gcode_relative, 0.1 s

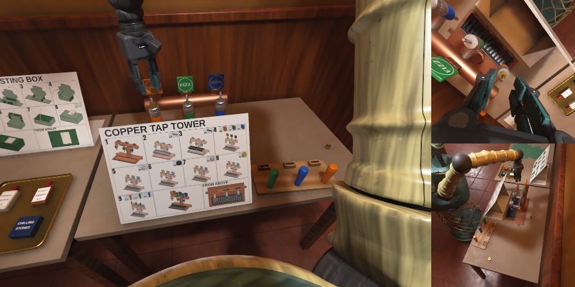R 724 -66 1034, 0 0 -100, -28 96 0, 37. Base. Camera 126 -33 1321, 66 -29 -69, -40 -92 0

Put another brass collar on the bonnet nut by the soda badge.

G91 G1 X-0.4 Y0.0 Z5.9
